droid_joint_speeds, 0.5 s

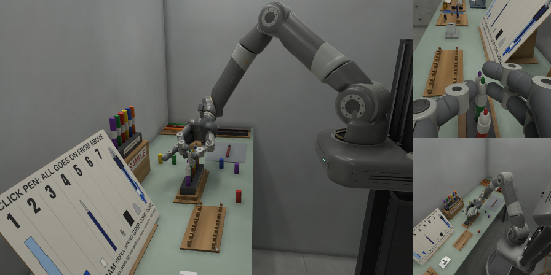R joints 40 48 14 103 28 89 -85, 568 -6 138, 13 92 -36, 99 -14 1, 8, tips 0 -17 176, 30 9 176, 0 15 179, -30 95 176. Torso joints 776. Base. Camera 365 950 522, 15 -94 -32, -99 -15 -1

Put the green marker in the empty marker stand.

[-0.07, -0.04, -0.05, 0.03, 0.03, -0.14, 0.06, 1.00, 0.000, 0.000, 0.000, 0.000, 0.000, 0.000, 0.000, 0.000, 0.000, 0.000, 0.000, 0.000, 0.000, 0.000, 0.000, 0.000]
